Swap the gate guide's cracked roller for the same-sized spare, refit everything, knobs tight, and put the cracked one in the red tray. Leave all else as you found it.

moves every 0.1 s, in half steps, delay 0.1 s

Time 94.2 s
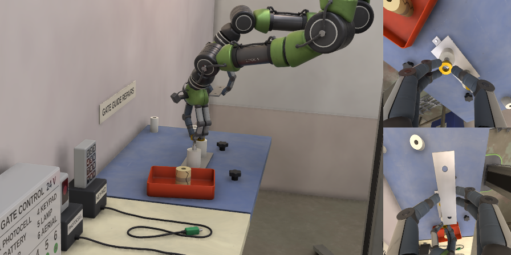C516 R532609745503600500598497481025t500480644i512521646m488521645e634546746 L515632695502600496447504584017t500516644i512482646m488483646e593547641

L502530500
L502530500
L502528498
L502524498t500494498i500506498m500504499
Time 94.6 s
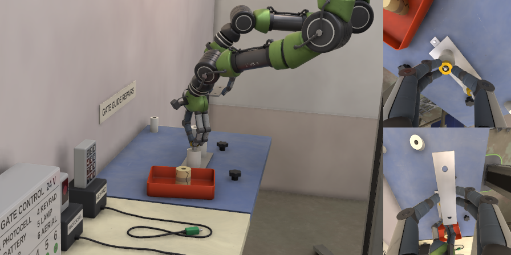C516 R532609745503600500598497481025t500480644i512521646m488521645e634546746 L515637696502600496447504584017t500516644i512482646m488483646e592546642

L500516498t500498500i500502500m500501500
L502508500500502500500t500501500i500499500m500499500
Lt500502500i500498500m500498500
Lt500503500i500497500m500497500
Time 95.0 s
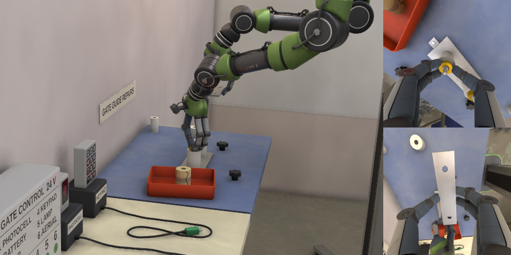C516 R532609745503600500598497481025t500480644i512521646m488521645e634546746 L515639696502600496447504585019t500518645i512481646m488482646e591546643

Lt500504500i500496500m500496500
Lt500510500i500491500m500491500
Lt500509500m500491500
Lt500507500i500495500
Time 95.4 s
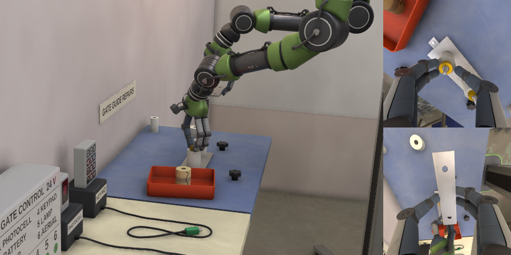C516 R532609745503600500598497481025t500480644i512521646m488521645e634546746 L515640696502600496447504585033t500525645i512474647m488476646e590546643

hold
L502492498
L502482498500498500500
R499502494 L505462497500496500500
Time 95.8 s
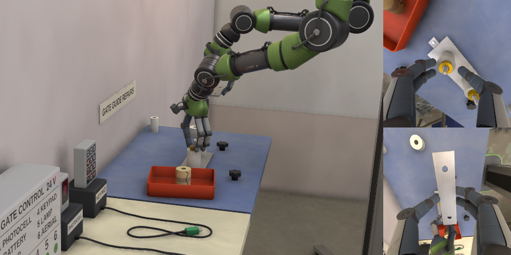C516 R532609745503600500598497481025t500480644i512521646m488521645e634546746 L515639696502600496447504585041t500530645i512471647m488471646e591546643

R497506485 L510442492500492502500
R488518465 L526434481500490502500t500507500i500493500m500493500
R479532441 L550442465502484502500
R469546419 L573462447504482501500
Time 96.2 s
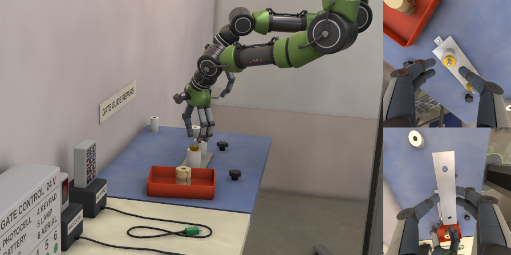C516 R531611742503600500598497481025t500480644i512521646m488521645e633546746 L517630694501600496444504583048t500533645i512468647m488468646e595547640

R461556403500500500500 L592482434504478501500
R459562394500500498500 L602500426504478501500
R458564390 L606514425504476503500
R457562392 L595530431504480503500
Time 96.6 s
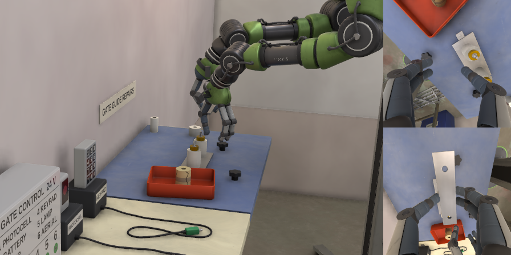C516 R525620726504600500598496481025t500480644i512521646m488521645e623547745 L531628684501600498434502575055t500536645i512465647m488465646e611546631

R461560397500498498500 L575546447502484502500
R467550414 L550558465502490500500
R477536437 L526568483
R487520463 L512566492
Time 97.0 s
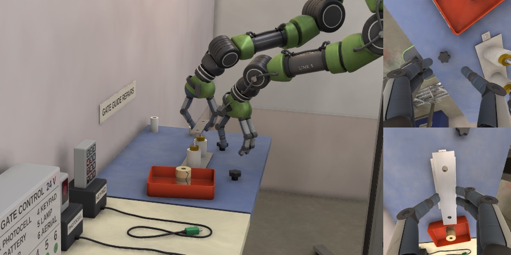C516 R518630710505600501598495481025t500480644i512521646m488521645e609546739 L543635675500600500428500569055t500536645i512465647m488465646e623543624

R495508483 L504554499
L504536501
R502498498
hold
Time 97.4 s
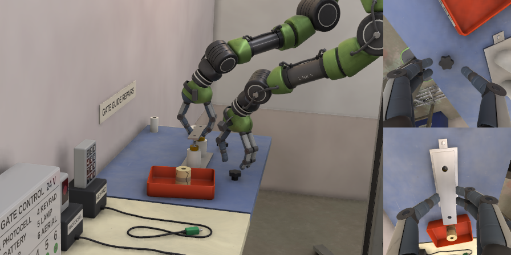C516 R517632707505600501598495482025t500480644i512521646m488521645e605545737 L543644675500600500427500569055t500536645i512465647m488465646e621544625

L502500500
hold
hold
hold
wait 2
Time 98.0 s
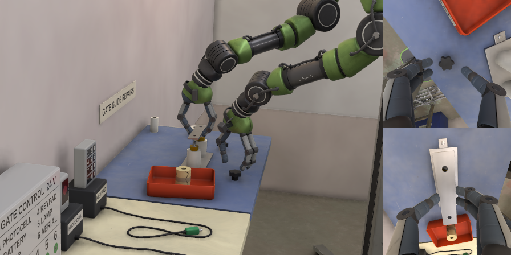C516 R517632707505600501598495482025t500480644i512521646m488521645e605545737 L543644675500600500427500569055t500536645i512465647m488465646e621544626

R504504501502502500500 L502506500
R504512501504502501500 L504514501t500497500i500503500m500504500
R504518501 L504526503t500492499i500506499m500506499
R502518502 L502534502t500497500i500503500m500503500
R502514502502500500500 L502532502t500491499i500508499m500507499
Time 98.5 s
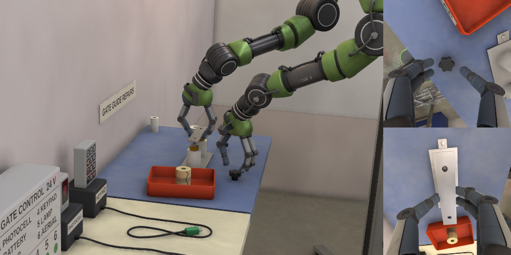C516 R517634707505600502598496481025t500480644i512521646m488521645e604545736 L544647675500600500427500569046t500532645i512468646m488468646e620544626

Rt500530485 L502526500t500498501i500503501m500503501
Lt500490501i500510501m500510501
L502508500t500490501i500511501m500511501
Lt500497499i500503499m500503499
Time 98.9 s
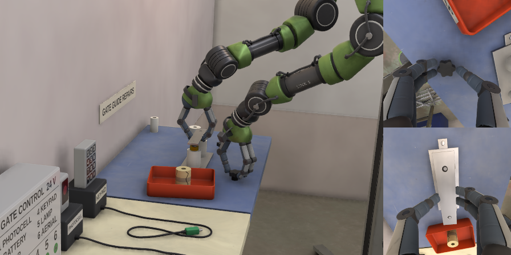C516 R517636707505600503598496481025t500479644i512521646m488521645e603544736 L544651675500600500427500569032t500525645i512475647m488475647e617545627

Lt500487495i500511496m500510496
Lt500476489i500519493m500519493
R502498500 Lt500469484i500525490m500525490
Li500526489
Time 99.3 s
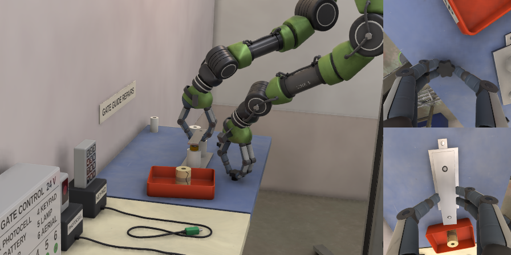C516 R517636707505600503598496481025t500479644i512521646m488521645e603544736 L544651675500600500427500569025t500520644i512478646m488479646e617545628

Lt500471485i500527489m500525490
R502500500
R502506500
R502510500
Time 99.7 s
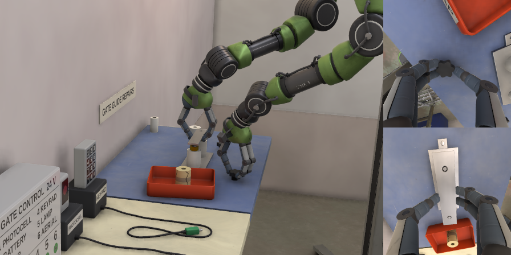C516 R517636707505600503598496481025t500479644i512521646m488521645e603544736 L544651675500600500427500569024t500519643i512478646m488479646e617545628

R502514500
R502512500t500516494i500486496m500487496 L502500500
R502508500500502500500t500499500i500499500m500499500
Rt500499500i500501500m500501500
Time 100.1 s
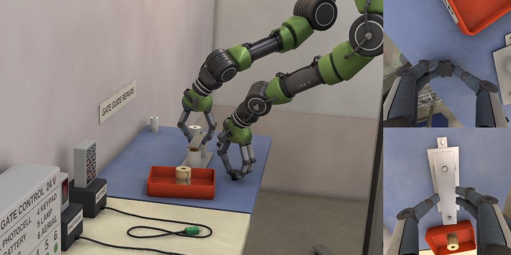C516 R517638707505600503598496481026t500479645i512522646m488522646e602544735 L544651675500600500427500569024t500519643i512478646m488479646e617545628

R502500500t500498500i500503500m500502500
Rt500497500i500503500m500503500
Rt500492500i500508500m500508500
Rt500491500
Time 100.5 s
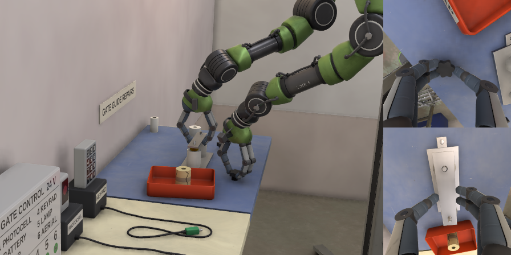C516 R517639707505600503598496480033t500475645i512525646m488525646e602544735 L544651675500600500427500569024t500519643i512478646m488479646e617545628

Rt500494500
R502496500 L502496500
R502486500 L502488500
R504472503 L502476500
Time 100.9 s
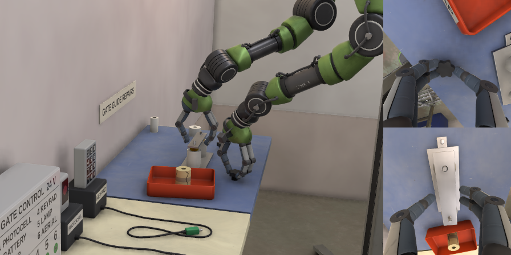C516 R517638707505600503598496480046t500468645i512531646m488531646e602544735 L544651675500600500427500569024t500519643i512478646m488479646e617545628

R508452510 L502452500
R514440521t500496500i500504500m500504500 L502430500
R532448547498500502500 L495408505
R547466572 L481398515
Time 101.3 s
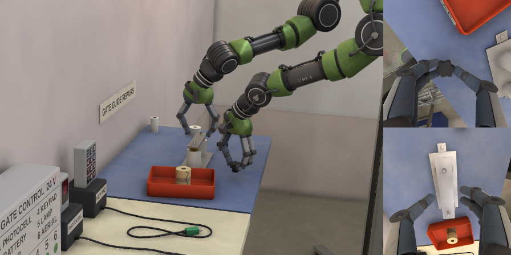C516 R518631709505600503598496480050t500466645i512533646m488533646e606545737 L543643675500600500428500569024t500519643i512478646m488479646e620544626

R563488596497500504500 L455408534
R569502609499500506500 L426426555t500472487i500528488
R572510615499500506500 L401450573
R570516615499500506500 L391470579
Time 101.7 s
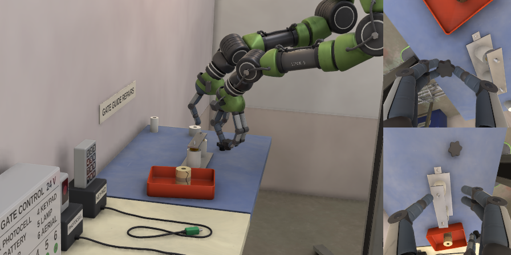C516 R528629724502600501598498480054t500464645i512535646m488535646e620547744 L536629681500600500427500569024t500520643i512478646m488479646e620544626

R562528601 L394482575
R552542581499500504500 L406490566
R533558549 L432498548
R518566524 L460508529
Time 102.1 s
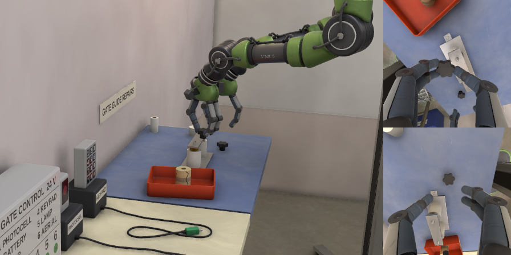C516 R537634740500600500598500480054t500464645i512535646m488535646e633546747 L518626693501600500427500569024t500520643i512478646m488479646e603547635

R509560508500500500500 L483510513
R504546501
R502526498
hold
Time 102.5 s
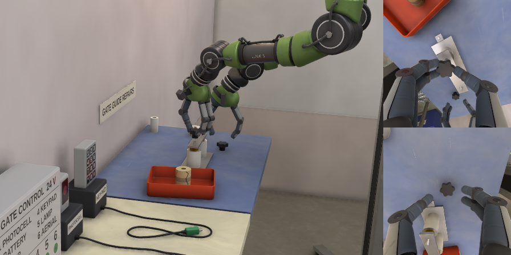C516 R538643742500600500598500480054t500464645i512535646m488535646e632546746 L515628695500600500427500569024t500520643i512478646m488479646e597547639

L502498500
hold
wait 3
R500506500 L500506498
R500514500t500503500i500497500m500497500 L500514498500498500500
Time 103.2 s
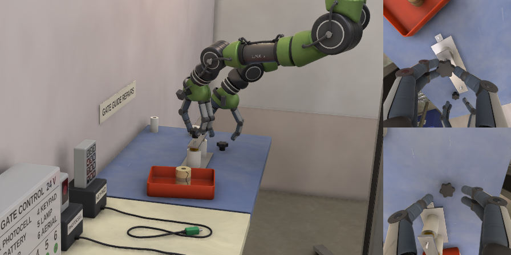C516 R538644742500600500598500480054t500464645i512535646m488535646e631547746 L515628695500600500427500569024t500520643i512478646m488479646e597547639

R500528502t500508499i500494499m500494500 L500522498
R500534500t500502500i500497500m500498500 L500524498
R500534500t500510498i500492499m500492499
R500526500t500502501i500497501m500497501
